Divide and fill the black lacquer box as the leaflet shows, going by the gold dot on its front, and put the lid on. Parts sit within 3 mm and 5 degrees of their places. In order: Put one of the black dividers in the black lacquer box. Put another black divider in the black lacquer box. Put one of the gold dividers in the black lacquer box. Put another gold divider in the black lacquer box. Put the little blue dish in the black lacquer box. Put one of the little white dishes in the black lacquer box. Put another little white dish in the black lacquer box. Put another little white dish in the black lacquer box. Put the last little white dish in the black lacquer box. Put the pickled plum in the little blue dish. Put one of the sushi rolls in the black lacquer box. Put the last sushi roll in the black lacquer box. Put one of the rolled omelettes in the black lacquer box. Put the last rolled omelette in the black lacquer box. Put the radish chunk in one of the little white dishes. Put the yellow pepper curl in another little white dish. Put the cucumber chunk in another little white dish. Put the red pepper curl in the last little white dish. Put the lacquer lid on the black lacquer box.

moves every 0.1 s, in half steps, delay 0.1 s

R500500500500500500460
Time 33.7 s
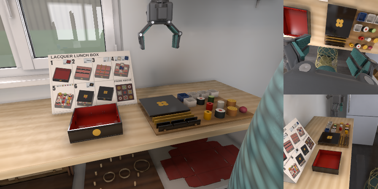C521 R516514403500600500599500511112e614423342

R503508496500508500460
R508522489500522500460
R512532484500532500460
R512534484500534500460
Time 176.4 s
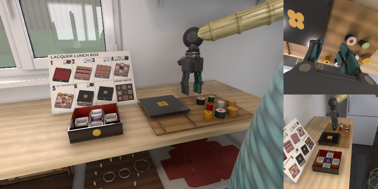C521 R560564426502599490597501525050e661475378

R561518520e537518489
R536518512
R516516505
R503510501
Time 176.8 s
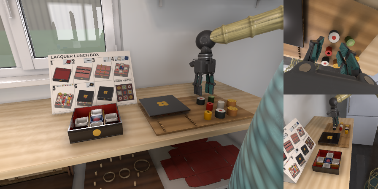C521 R574568431502599488597501525050e671479376

R500504500
hold
hold
hold
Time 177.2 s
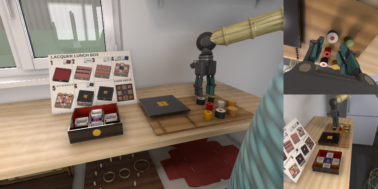C521 R575569431503599488597500525050e671479376

hold
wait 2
R497514499
R497530499
R499532498
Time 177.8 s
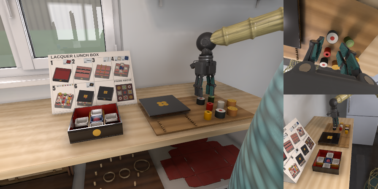C521 R575571431503599488597500525050e670480376

R499526498e501514506
R499512498e503512505
hold
R500500500
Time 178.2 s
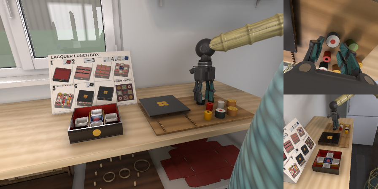C521 R575576431503599488597500525050e670482377

R500500500500500500489
hold
hold
hold
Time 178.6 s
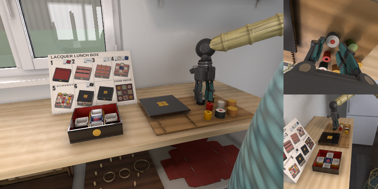C521 R575576431503599488597500525039e670482377

R499500498500500500497
hold
hold
hold
